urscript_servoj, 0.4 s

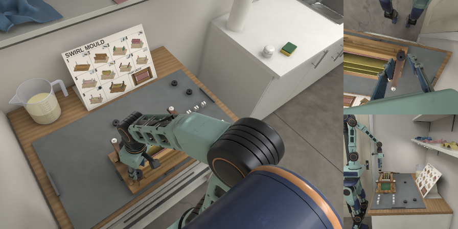R joints -14 -1 -3 137 -1 45 164, 321 53 198, 0 -1 -100, -46 89 -1, 46. Torso joints 448. Base. Camera -1 222 1052, 42 -39 -82, -60 -80 8
servoj([-0.2435, -0.0254, -0.0554, 2.3880, -0.0107, 0.7767, 2.8601])
rq_move(169)
set_torso([0.448])
set_base([0.000, 0.000, 0.0000])

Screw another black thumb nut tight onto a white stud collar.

servoj([-0.2429, -0.0442, -0.0541, 2.3771, -0.0118, 0.8063, 2.8614])
